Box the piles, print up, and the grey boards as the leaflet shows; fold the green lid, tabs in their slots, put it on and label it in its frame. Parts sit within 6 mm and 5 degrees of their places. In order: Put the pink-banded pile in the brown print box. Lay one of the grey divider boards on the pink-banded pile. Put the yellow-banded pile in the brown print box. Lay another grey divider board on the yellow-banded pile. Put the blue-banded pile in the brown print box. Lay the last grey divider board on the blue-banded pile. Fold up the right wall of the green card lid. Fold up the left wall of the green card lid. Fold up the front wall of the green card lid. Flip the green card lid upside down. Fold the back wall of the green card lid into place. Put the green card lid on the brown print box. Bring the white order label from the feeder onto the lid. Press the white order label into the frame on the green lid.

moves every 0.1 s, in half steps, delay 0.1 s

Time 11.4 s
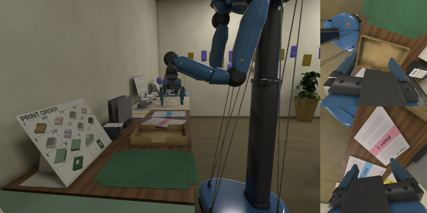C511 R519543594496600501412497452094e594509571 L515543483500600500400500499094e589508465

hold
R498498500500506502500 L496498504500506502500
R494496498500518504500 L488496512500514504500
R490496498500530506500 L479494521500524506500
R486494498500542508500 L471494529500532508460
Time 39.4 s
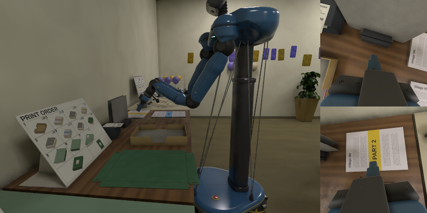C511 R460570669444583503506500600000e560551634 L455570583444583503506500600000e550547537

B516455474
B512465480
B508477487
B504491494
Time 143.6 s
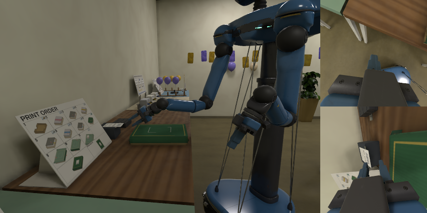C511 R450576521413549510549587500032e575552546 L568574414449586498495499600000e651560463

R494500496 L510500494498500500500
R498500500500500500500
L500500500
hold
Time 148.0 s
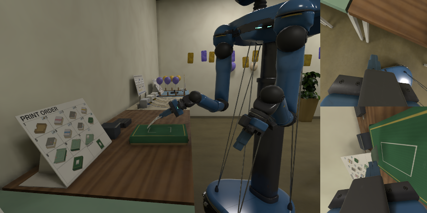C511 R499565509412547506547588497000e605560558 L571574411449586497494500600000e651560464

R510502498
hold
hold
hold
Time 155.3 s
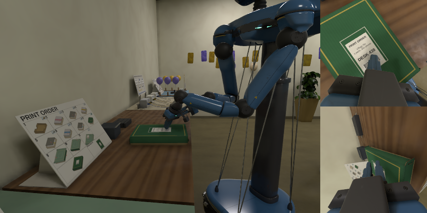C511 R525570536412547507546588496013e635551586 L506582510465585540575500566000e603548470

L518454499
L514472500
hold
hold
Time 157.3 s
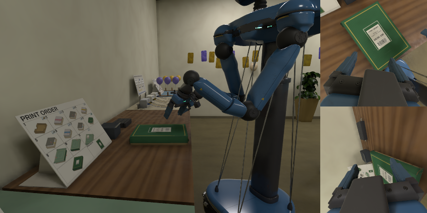C511 R522561546414551505551586498094e643551577 L514558484465584541576500565093e604549460

R508532442501488470500 L440532558
R512532438501488468500 L438534562500500500460
R514532437499488468460 L440534560500500502460
R512532444499490470460 L442534560500500502460
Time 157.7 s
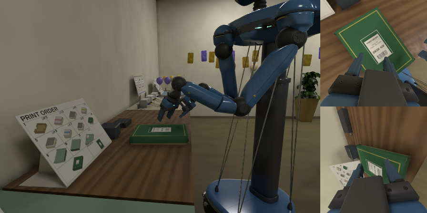C511 R524568533427569499569573503056e631555575 L501566497466585541576499565054e597544465

R510534450501490474460 L444532558500500502460
R509536462501492480460 L452532548500498502460
R507538474500496486467 L461534537500498500466
R504536486500498492500 L475538525
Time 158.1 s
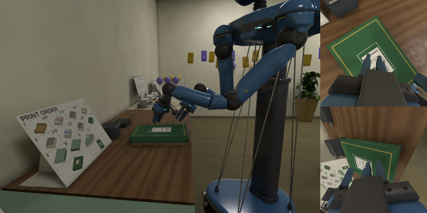C511 R526576524441580495580559508011e621558570 L490573508466585540576499565012e589538470

R502534494500498496500 L485538515500500502500
R502528500 L492532506
R502522500 L498524502
R500518500 L500522500
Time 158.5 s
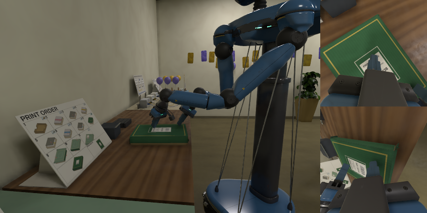C511 R526583522443582495582557508000e621558570 L487581511466585540576500565000e586535472

R500514500 L500520500
R500514500 L500512500
hold
L496510500
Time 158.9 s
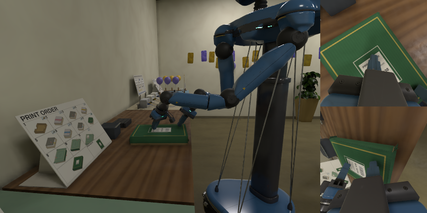C511 R526584522442581495581558508000e622558571 L487583511465584541576500565000e586535472

L492510500
L488510500
L488508500
L486510500
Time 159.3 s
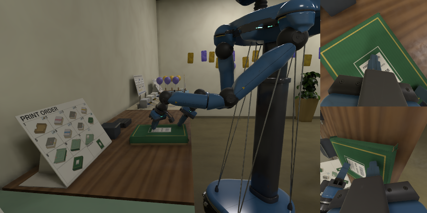C511 R526584522442581495581559508000e622558571 L486583511465585541576500565000e585534472

L488510500
L490510500
hold
hold
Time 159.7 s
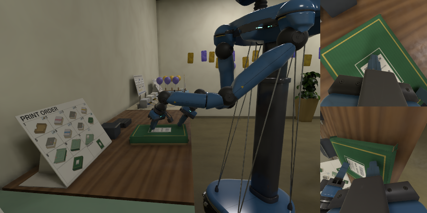C511 R526584522442581495581559508000e622558571 L485583512465585541576500565000e583532473

hold
R498494500 L494500498
R496480498500500498500 L488490496
R488474486498504508500 L482484495
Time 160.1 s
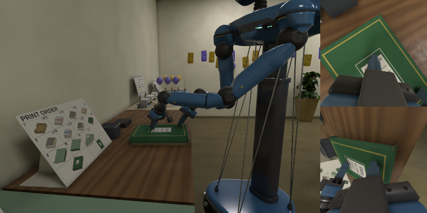C511 R526583522443582495581558508000e622558571 L484583511466585540576500565000e583532473

R481480473499510518500 L480482491
R477490461501514526500 L477488485
R472496453499514530500 L473496483
R470498453499514530500 L478506487
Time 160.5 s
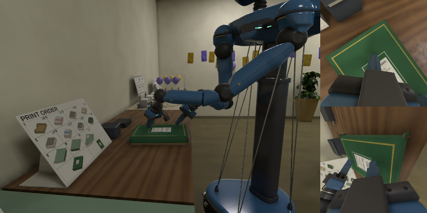C511 R521580516431572500572569502000e618559570 L479580509465585540576500565000e579528472

R472500457499514528500 L486510491
R481506469499510520500 L492514494
R487514482498504512500 L496514498
R492522494500502506500 L498516500
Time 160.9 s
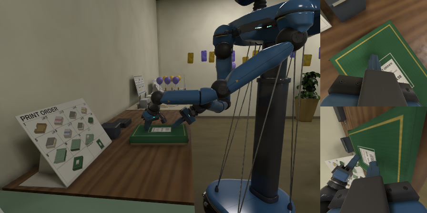C511 R516581507419559506559581496000e612559566 L476583507466585541576500565000e575523471

R494524498500500502500 L500518500
R492516500 L500518500
R488510500
R484510501
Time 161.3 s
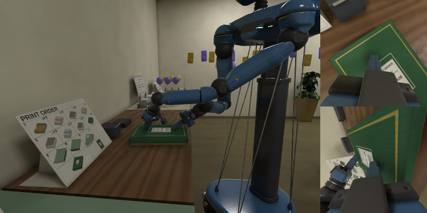C511 R515583507418557506557582496000e612559566 L476583507464584541576500565000e574521471

R482510503
R480510503
R480510503
R478510503
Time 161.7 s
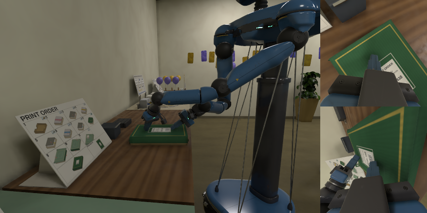C511 R514583507418557506557582496000e611559565 L476583507464584541576500565000e574521471

R480510503
R480510503
R482510503
R484510503
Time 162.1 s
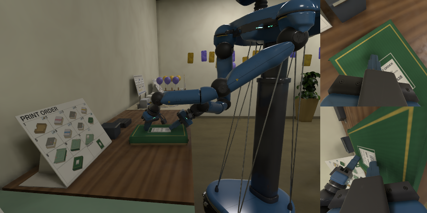C511 R511583507418557506557582496000e611560564 L476583507464584541576500565000e574521471

hold
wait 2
R490512502 L502522500
R490514502 L502526500
R490516502 L502530500
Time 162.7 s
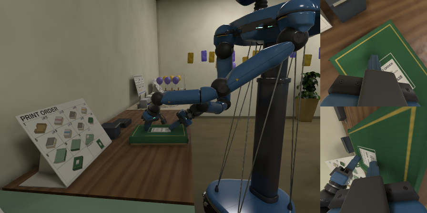C511 R511583507418557506557582496000e610560564 L476583507464584541576501565000e574521471

L502534500
R488518502
R484518503
R482518503
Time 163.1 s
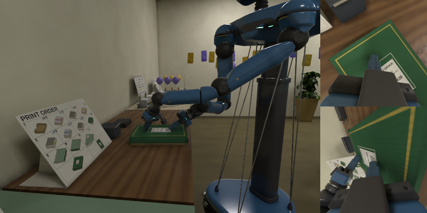C511 R511583507418556506556583496000e610559564 L476584507464584541576501565000e573521471

R480518503
R478518503
R476518503
hold
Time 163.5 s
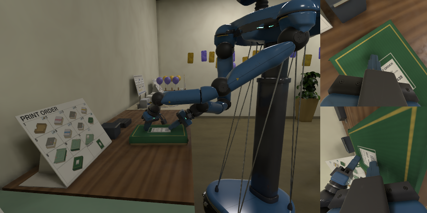C511 R511583507418557506556582496000e610560563 L476584507463584541576501565000e573521471

R480518503
hold
hold
hold
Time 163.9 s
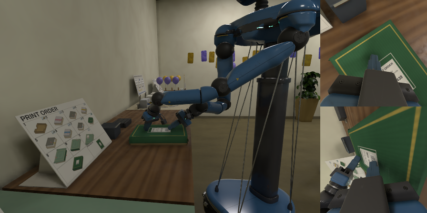C511 R510583507418557506557582496000e610560563 L475584507463584541576501565000e573521471

R484522503
R484528503
R484534503
R484538503
R480538503
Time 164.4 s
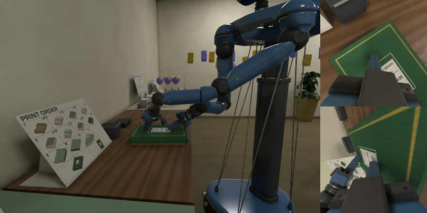C511 R510583507417556506555583496000e610560563 L475584507463583541576501565000e573521471

R478538503
R476536503
R472536503
R470536503
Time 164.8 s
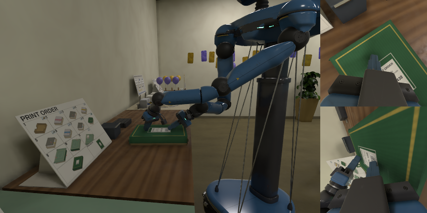C511 R510584507417555506555583496000e610560563 L475584507463583541576502565000e573521471

R468536503
hold
hold
hold
R476526503 L502526500
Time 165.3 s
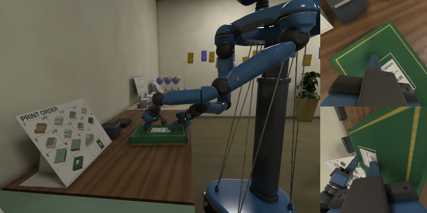C511 R510584507417556506556583496000e610560563 L475584507462583541575502566000e573521471

R484516503 L502518500
R494506502 L500510500
R498496502 L500500498
R494480512 L502488488
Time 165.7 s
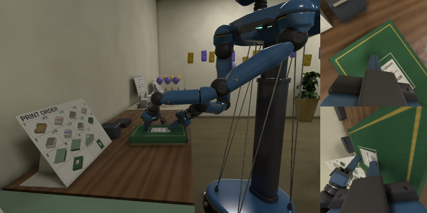C511 R509583507418557506557582496000e610560563 L475583507465584541576500565000e573521471

R487464520502498498500 L507476476
R483466521506488494500 L517474467
R481478517510478490500 L527480461502500502500
R480490513514474488500 L534488457504500504500
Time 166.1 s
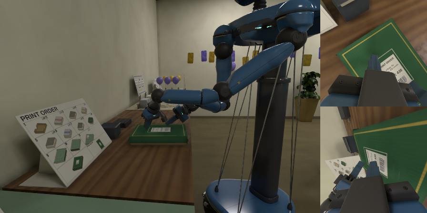C511 R506577511420560503560580502000e610560563 L477579501465585540576500565000e576525469

R480498507515472485500 L536492455506500506500
R480502505515470485500 L538496457506500506500
R482502507515470485500 L543498458506500504500
R482500509515472485500 L549498464506502504500
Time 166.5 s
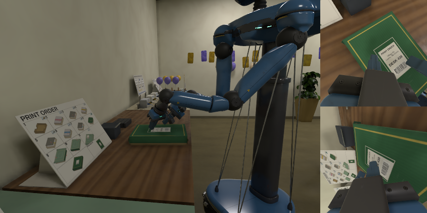C511 R502576513428569493566571524000e608560561 L486577491462581544576500565000e586536463

R484500509515472483500 L551498470506502506500
R484500507515470483500 L553498482506500506500
R482502509517470485500 L554500490506500504500
R482502509517472485500 L552500500506500504500
